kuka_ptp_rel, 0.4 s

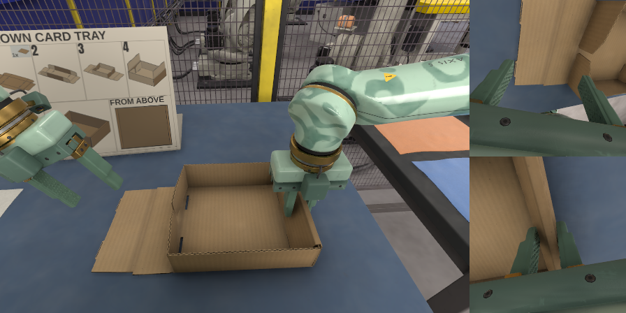R joints 136 33 -115 112 -100 87 48, 514 -131 40, 1 0 -100, -1 -100 0, 22. L joints 88 54 -46 112 -119 120 15, 517 209 107, 0 -43 -90, -2 -90 43, 81. Torso joints 125. Base. Head -3 40. Camera 258 -4 382, 77 -4 -64, -5 -100 0

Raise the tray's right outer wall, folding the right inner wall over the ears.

R: PTP_REL {A1 0.37, A2 0.19, A3 0.17, A4 0.08, A5 0.23, A6 0.36, A7 -0.22}
R: GRIP(12.3)
L: PTP_REL {A1 -0.02, A2 0.04, A3 0.05, A4 0.08, A5 0.03, A6 0.00, A7 0.03}
